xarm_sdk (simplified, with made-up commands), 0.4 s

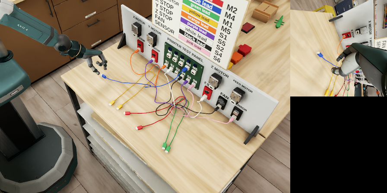R 345 476 93, 47 2 -88, -4 100 0, 15, tips 15 26 124, 15 68 125, 7 43 74. Base. Camera 1142 22 1009, -45 42 -78, 69 72 -1
arm.set_servo_cartesian([345.1, 476.4, 93.1, 179.8, 28.1, -177.9])
arm.set_gripper_position(136)
arm.move_thumb(15.1, 25.6, 124.2)
arm.move_index(15.2, 68.5, 125.3)
arm.move_middle(6.6, 43.5, 74.5)
base.move(0.0, 0.0, 0.0)

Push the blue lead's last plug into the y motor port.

arm.set_servo_cartesian([323.9, 493.3, 67.1, 179.8, 28.2, -175.1])
arm.set_gripper_position(135)
arm.move_thumb(14.8, 24.8, 124.6)
arm.move_index(14.7, 68.4, 125.5)
arm.move_middle(6.4, 43.3, 74.0)
base.move(0.2, 0.0, 0.0)
